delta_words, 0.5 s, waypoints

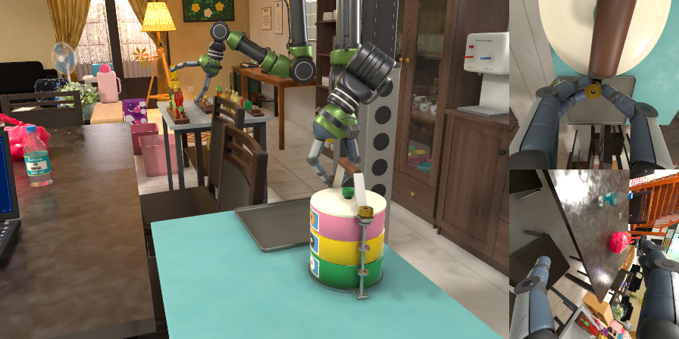R -268 201 1685, -80 59 -6, -59 -80 -5, 126, tips 0 -75 146, 12 74 147, -12 74 147. L 159 306 866, 0 100 0, -98 0 -21, 13, tips 0 17 144, 12 -11 146, -12 -16 146. Base. Camera 1288, -1 31 95, 100 3 0

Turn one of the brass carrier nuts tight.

R right 0i500500500m500500500 L left 1 ccw 9 open 2t500501500i500498500m500499500 B500500500
